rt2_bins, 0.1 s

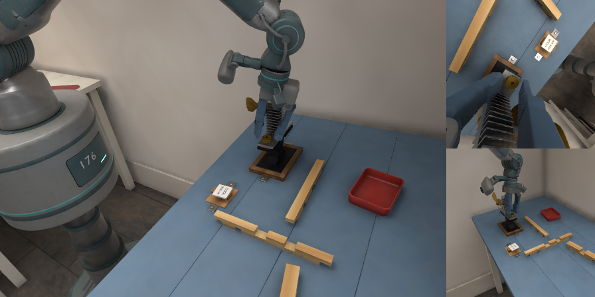R 619 112 935, -24 0 -97, -97 -2 24, 34. Base. Camera 733 -509 1340, -28 77 -58, 96 25 -12

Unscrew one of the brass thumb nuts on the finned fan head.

0 129 130 128 128 128 89 159 128 128 128
